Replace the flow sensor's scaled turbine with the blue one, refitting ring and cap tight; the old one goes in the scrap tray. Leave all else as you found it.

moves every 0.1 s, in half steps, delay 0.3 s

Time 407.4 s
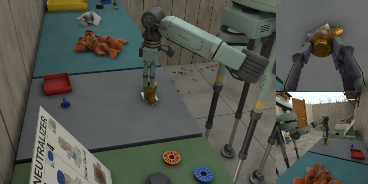C533 R518637478500600500474500404044e597603445

R500500500500500500462
hold
hold
hold
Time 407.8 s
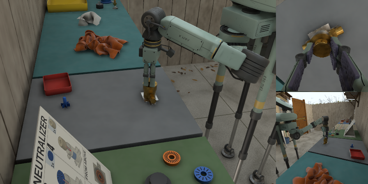C533 R518637478500600500473500404035e597603445

hold
R500500498500498500500
R500500498500478500500
R500500498500452500500
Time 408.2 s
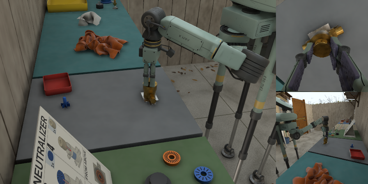C533 R518637478500600500473500404034e597603445

R500500498500424500500
R500500498500402500500
R500500498500392500500e514454516
R500500498500392500500
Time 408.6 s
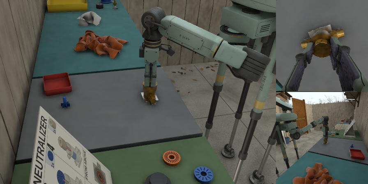C533 R518637479500600500513500401034e599600446

R500500498500392500500e513464513
R500500496500390500500e505484507
R500500496500390498500e502492504
R500500496500390498500e500498502
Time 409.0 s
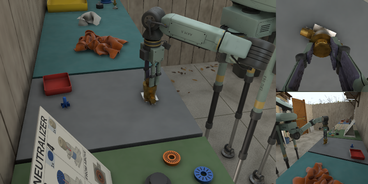C533 R518637479500600500578500438034e602592449

R502500496500390500500e502496502
R502500496498390500500e502496500
R502500496498390500500e500504498
R502500496500388500500e502498500
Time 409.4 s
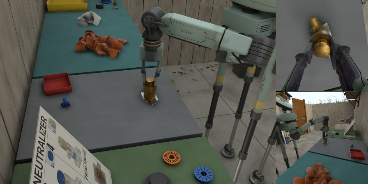C533 R518637479500600501600500501034e602591449

R502500496500390500500e502500500
R504500496500392498500e502498500
R504500496500388498500e498506498
R504500496500388498500e502496502
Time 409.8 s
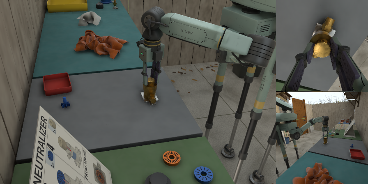C533 R517636479499600501564500577034e602591449

R504500498500392498500e498502500
R504500498500392498500e502492504
R504500498500392498500e500500500
R504500498500392498500e496502500
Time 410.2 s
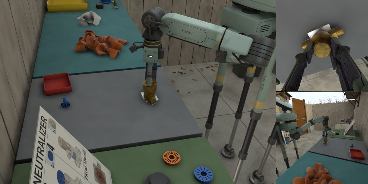C533 R517636479499600500499500600034e602592449

R504500498500392498500e498504498
R504500498500392498500e500498500
R504500498500390498500e500500500
R504500500500390498500e502496502
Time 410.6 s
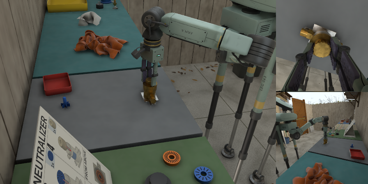C533 R517636478499600500424500565034e602591449

R504500500500390498500e502496502
R502500500502390500500e500504498
R502500500502390500500e502500500
R502500500500390500500
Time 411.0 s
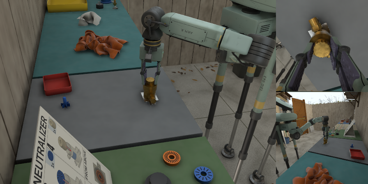C533 R518636478500600500400500502034e602591450

R502500500500402498500
R502500500500422498500e507480509
R502500498500452500500
Re498506496
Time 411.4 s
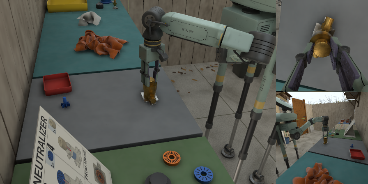C533 R518636478500600500426500433034e603587451

R500500500500496498500
hold
hold
R502500498500500500510
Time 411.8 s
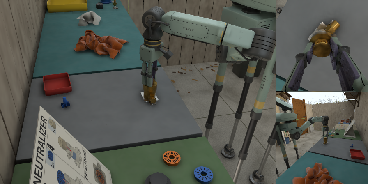C533 R518636478500600500442500419034e603587451

hold
hold
hold
R498500502500502500500
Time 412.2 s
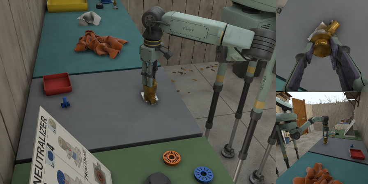C533 R518636478500600500442500418038e604587451

R500500502500522500500
R500500500500548500500
R500500500500576500500
R498500500500594500500
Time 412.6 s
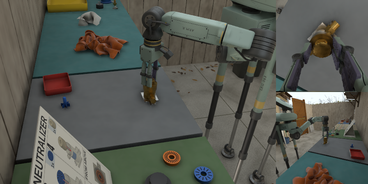C533 R518636478500600500434500425044e603588451

R500500500500606500500e482548482
R500500500500608500500
R500502500500608500500
R500500500498606500500e492512497
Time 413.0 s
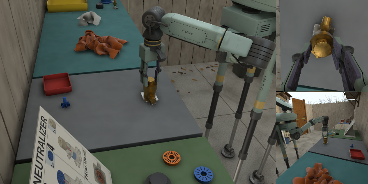C533 R518636478500600500401500484044e601595448

R500500500498606500500e496504500
R500500500500608500500e502492502
R500500500500606500500
R500500498500606500500e502494502
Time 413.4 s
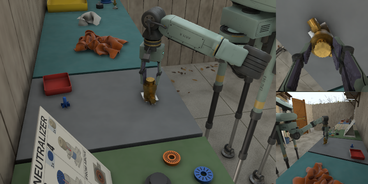C533 R518636478500600500413500550044e599600446

R500500500500608500500e500498502
R500500500500608500500e504492502
R500500500500608500500
R500500500500606500500e500500500
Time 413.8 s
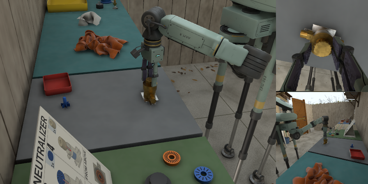C533 R518636478500600500473500596044e599599446

R500500500500608500500e500502500
R500500500500606500500e504492502
R500500500500608500500e498500500
R500500500500608500500e502496500
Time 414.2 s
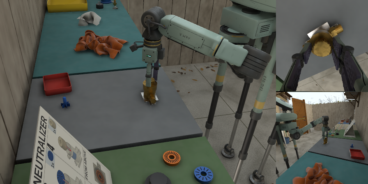C533 R518636478500600500556500583044e599600446

R500500500500606500500e500504498
R500500500500608500500e504492502
R500500500500606500500e500500500
R500500500500608500500e498506498
